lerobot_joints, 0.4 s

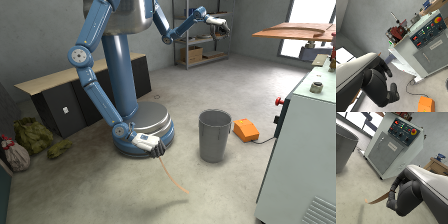R joints -25 41 -10 59 12 25 31, 366 -652 419, 34 0 -94, 94 0 34, 0, tips 25 56 154, 27 73 156, 9 64 89, -14 61 80, -31 60 72. L joints 13 29 -21 125 18 -67 13, 696 168 927, 36 -5 -93, -86 37 -35, 11, tips 25 -43 155, 25 -90 157, 9 -62 105, -14 -57 94, -30 -56 84. Torso joints 409. Camera 634 -1420 1204, -22 83 -51, 97 22 -5
{"right_j1.pos": -25.1, "right_j2.pos": 40.7, "right_j3.pos": -10.1, "right_j4.pos": 58.9, "right_j5.pos": 11.7, "right_j6.pos": 25.3, "right_j7.pos": 30.9, "right_grip.pos": 0, "right_thumb_x.pos": 24.9, "right_thumb_y.pos": 55.9, "right_thumb_z.pos": 153.9, "right_index_x.pos": 27.2, "right_index_y.pos": 72.7, "right_index_z.pos": 156.4, "right_middle_x.pos": 9.3, "right_middle_y.pos": 64.1, "right_middle_z.pos": 89.2, "right_ring_x.pos": -14.3, "right_ring_y.pos": 60.9, "right_ring_z.pos": 79.6, "right_little_x.pos": -31.4, "right_little_y.pos": 59.8, "right_little_z.pos": 72.3, "left_j1.pos": 13.1, "left_j2.pos": 29.0, "left_j3.pos": -20.9, "left_j4.pos": 125.4, "left_j5.pos": 18.4, "left_j6.pos": -66.9, "left_j7.pos": 13.1, "left_grip.pos": 8, "left_thumb_x.pos": 24.8, "left_thumb_y.pos": -43.3, "left_thumb_z.pos": 154.9, "left_index_x.pos": 24.6, "left_index_y.pos": -90.3, "left_index_z.pos": 156.9, "left_middle_x.pos": 8.9, "left_middle_y.pos": -61.5, "left_middle_z.pos": 104.9, "left_ring_x.pos": -13.9, "left_ring_y.pos": -57.3, "left_ring_z.pos": 93.7, "left_little_x.pos": -30.0, "left_little_y.pos": -55.8, "left_little_z.pos": 84.3, "t1.pos": 408.9}

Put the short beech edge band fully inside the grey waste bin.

{"right_j1.pos": -25.4, "right_j2.pos": 40.7, "right_j3.pos": -9.8, "right_j4.pos": 59.3, "right_j5.pos": 11.5, "right_j6.pos": 25.1, "right_j7.pos": 31.0, "right_grip.pos": 0, "right_thumb_x.pos": 26.1, "right_thumb_y.pos": 62.4, "right_thumb_z.pos": 151.1, "right_index_x.pos": 28.0, "right_index_y.pos": 67.3, "right_index_z.pos": 153.6, "right_middle_x.pos": 9.3, "right_middle_y.pos": 64.2, "right_middle_z.pos": 89.3, "right_ring_x.pos": -14.8, "right_ring_y.pos": 60.7, "right_ring_z.pos": 79.8, "right_little_x.pos": -30.9, "right_little_y.pos": 59.9, "right_little_z.pos": 72.5, "left_j1.pos": 13.1, "left_j2.pos": 29.0, "left_j3.pos": -20.8, "left_j4.pos": 125.5, "left_j5.pos": 18.5, "left_j6.pos": -67.0, "left_j7.pos": 13.1, "left_grip.pos": 8, "left_thumb_x.pos": 24.8, "left_thumb_y.pos": -43.3, "left_thumb_z.pos": 154.9, "left_index_x.pos": 24.9, "left_index_y.pos": -89.4, "left_index_z.pos": 156.8, "left_middle_x.pos": 8.8, "left_middle_y.pos": -61.8, "left_middle_z.pos": 105.0, "left_ring_x.pos": -14.0, "left_ring_y.pos": -57.8, "left_ring_z.pos": 93.0, "left_little_x.pos": -29.9, "left_little_y.pos": -56.0, "left_little_z.pos": 83.9, "t1.pos": 409.5}
